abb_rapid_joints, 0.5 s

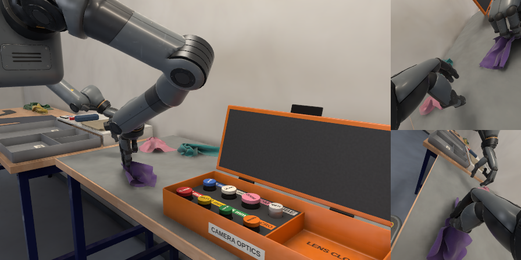R joints 51 48 -99 117 19 -31 41, 372 30 62, 0 2 -100, 35 94 2, 0, tips 17 33 123, 24 49 124, 6 47 124, -14 42 57. L joints 32 82 -78 112 29 -2 34, 488 241 94, 13 -13 -98, -68 71 -18, 50, tips 17 -14 124, 27 -80 124, 6 -80 125, -13 -40 67. Torso joints 821. Camera -159 -885 397, 67 71 -21, 73 -68 0
T_ROB_R: MoveAbsJ [50.8,48.4,-98.9,117.0,18.8,-31.1,41.5], vmax, fine, tool0;
T_ROB_R: g_MoveTo 0.0;
T_ROB_R: Set_thumb [16.6,33.2,123.2];
T_ROB_R: Set_index [23.6,48.6,124.3];
T_ROB_R: Set_middle [5.6,46.6,124.0];
T_ROB_R: Set_ring [-13.5,42.4,56.7];
T_ROB_L: MoveAbsJ [31.9,82.4,-78.2,112.3,28.7,-1.8,34.4], vmax, fine, tool0;
T_ROB_L: g_MoveTo 49.6;
T_ROB_L: Set_thumb [17.0,-13.7,124.0];
T_ROB_L: Set_index [26.6,-79.8,124.4];
T_ROB_L: Set_middle [5.6,-79.8,124.6];
T_ROB_L: Set_ring [-13.1,-39.9,66.5];
Set_torso [821.0];

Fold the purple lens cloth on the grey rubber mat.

T_ROB_R: MoveAbsJ [53.5,50.4,-98.6,120.5,21.7,-32.4,41.1], vmax, fine, tool0;
T_ROB_R: g_MoveTo 0.4;
T_ROB_R: Set_thumb [18.5,45.9,119.2];
T_ROB_R: Set_index [22.7,40.4,121.6];
T_ROB_R: Set_middle [5.6,41.6,121.7];
T_ROB_R: Set_ring [-13.3,42.0,56.8];
T_ROB_L: MoveAbsJ [31.8,82.4,-78.1,112.3,28.6,-1.8,34.4], vmax, fine, tool0;
T_ROB_L: g_MoveTo 50.3;
T_ROB_L: Set_thumb [17.0,-13.6,124.0];
T_ROB_L: Set_index [26.8,-80.0,124.3];
T_ROB_L: Set_middle [5.6,-79.1,124.1];
T_ROB_L: Set_ring [-13.1,-39.9,66.6];
